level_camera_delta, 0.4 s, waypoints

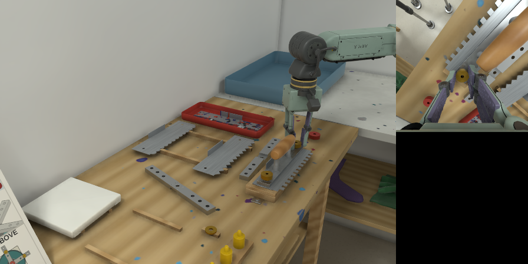R 262 488 988, 0 100 0, -99 0 -16, 25. Base. Camera 1366, 0 43 90, 100 0 0

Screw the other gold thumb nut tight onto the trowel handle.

R500500500500599500475 B500500500
